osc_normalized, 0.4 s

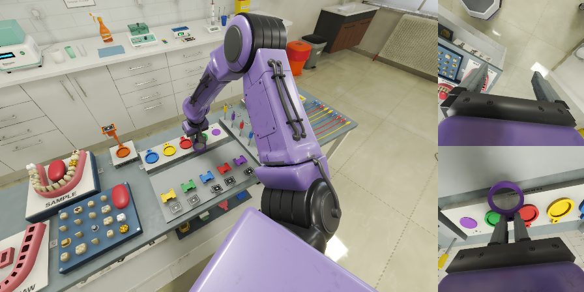R 525 -448 63, 24 -9 -97, 38 93 0, 17. L 380 447 343, 0 0 -100, 0 100 0, 94. Base. Head -53 48. Camera 98 -63 649, 40 -53 -75, -80 -61 0

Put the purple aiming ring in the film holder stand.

[0.062, -0.544, -0.043, 0.000, 0.000, 0.000, 0.72, 0.000, 0.000, 0.000, 0.000, 0.000, 0.000, -1.00, 0.000, 0.000, 0.000, 0.000, 0.000]
